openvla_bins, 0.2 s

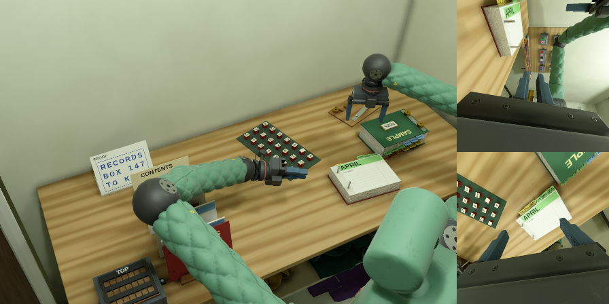R 473 -121 1739, 0 72 70, 100 6 -7, 102. L 251 74 1683, 99 8 12, 14 -54 -83, 15. Base. Camera 1388, -1 -72 -70

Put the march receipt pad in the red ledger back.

128 128 128 128 128 128 237 98 130 104 143 124 131 35 128 128 128
